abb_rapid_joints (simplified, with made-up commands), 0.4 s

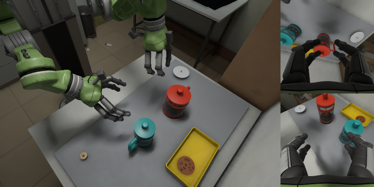R joints 6 -27 97 46 74 -103 71, 577 -81 137, 45 63 -64, 80 -59 -1, 104, tips 18 -60 147, 18 60 147, -18 60 147, -18 -60 147. L joints -16 19 80 29 59 -157 8, 600 85 197, 24 7 -97, -33 94 -1, 36, tips 18 26 147, 18 -26 147, -18 -26 146, -18 26 147. Torso joints 690. Base. Camera 825 -265 600, -39 44 -81, 71 70 4
T_ROB_R: MoveAbsJ [5.9,-27.5,96.7,46.0,74.4,-103.2,71.2], v10, fine, tool0;
T_ROB_R: g_MoveTo 103.5;
T_ROB_R: Set_thumb [18.4,-59.9,147.1];
T_ROB_R: Set_index [18.4,59.7,147.0];
T_ROB_R: Set_middle [-18.4,59.7,147.0];
T_ROB_R: Set_ring [-18.4,-59.7,147.0];
T_ROB_L: MoveAbsJ [-15.9,19.1,80.1,29.3,58.9,-156.7,8.3], v10, fine, tool0;
T_ROB_L: g_MoveTo 35.5;
T_ROB_L: Set_thumb [18.5,26.0,146.6];
T_ROB_L: Set_index [18.4,-25.5,146.7];
T_ROB_L: Set_middle [-18.4,-25.6,146.4];
T_ROB_L: Set_ring [-18.4,25.8,146.8];
Set_torso [689.7];
Set_base [0.0,0.0,0.0];

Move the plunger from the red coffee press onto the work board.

T_ROB_R: MoveAbsJ [-5.0,-42.4,86.6,61.1,57.6,-58.8,61.6], v200, fine, tool0;
T_ROB_R: g_MoveTo 103.8;
T_ROB_R: Set_thumb [18.4,-60.0,147.0];
T_ROB_R: Set_index [18.4,60.0,147.0];
T_ROB_R: Set_middle [-18.4,60.0,147.0];
T_ROB_R: Set_ring [-18.4,-60.0,147.0];
T_ROB_L: MoveAbsJ [-6.0,19.6,59.0,58.3,62.7,-139.1,-49.4], v300, fine, tool0;
T_ROB_L: g_MoveTo 35.9;
T_ROB_L: Set_thumb [18.5,25.7,146.8];
T_ROB_L: Set_index [18.4,-25.9,146.8];
T_ROB_L: Set_middle [-18.4,-25.9,146.5];
T_ROB_L: Set_ring [-18.4,26.2,146.9];
Set_torso [694.2];
Set_base [0.2,0.0,0.0];
